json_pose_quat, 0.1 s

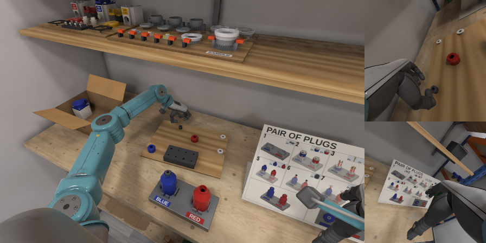R 492 -75 342, 9 11 -99, 99 6 10, 96, tips 15 -12 123, 21 106 124, 4 106 125. L 586 575 57, 0 -1 -100, -97 24 0, 18, tips 17 -24 106, 17 -70 108, 7 -44 74. Base. Camera 202 -31 668, 42 64 -65, 84 -55 0
{"right": {"position": [0.492, -0.075, 0.342], "rotation": [0.007, -0.681, -0.728, -0.072], "gripper": 0.096, "thumb": [0.015, -0.012, 0.123], "index": [0.021, 0.106, 0.124], "middle": [0.004, 0.106, 0.125]}, "left": {"position": [0.586, 0.575, 0.057], "rotation": [0.005, 0.615, -0.789, 0.003], "gripper": 0.018, "thumb": [0.017, -0.024, 0.106], "index": [0.017, -0.070, 0.108], "middle": [0.007, -0.044, 0.074]}, "base": [0.000, 0.000, 0.000]}

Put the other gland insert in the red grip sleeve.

{"right": {"position": [0.491, -0.075, 0.342]}, "left": {"position": [0.588, 0.578, 0.046], "rotation": [0.001, 0.621, -0.783, 0.004], "index": [0.017, -0.071, 0.108]}}
